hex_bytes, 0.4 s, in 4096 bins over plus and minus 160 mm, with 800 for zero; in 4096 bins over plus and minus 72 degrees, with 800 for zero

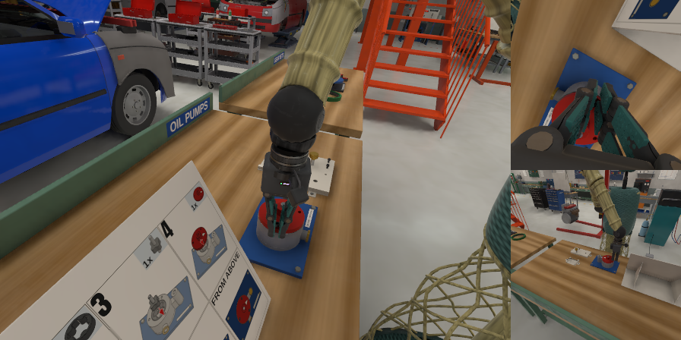R 75 384 398, 1 100 0, -99 1 12, 8. Base. Camera 477, 4 55 84, 100 -8 0

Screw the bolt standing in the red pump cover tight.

7C68798028037FCDB9F3B800800800
